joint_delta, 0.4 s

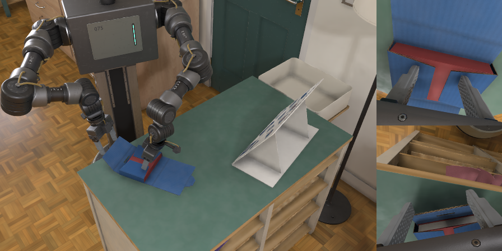R joints 89 26 -111 131 -67 -27 145, 399 -138 838, 18 16 -97, -71 70 -1, 80. L joints 85 1 -107 65 -65 21 23, 530 -3 822, -23 -24 -94, 72 -70 0, 61. Torso joints 718. Base. Camera 1565 -201 1972, -69 25 -68, 35 94 -1

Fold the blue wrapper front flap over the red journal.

R447548533495575399397500 L494498498494504502497501 B500500500
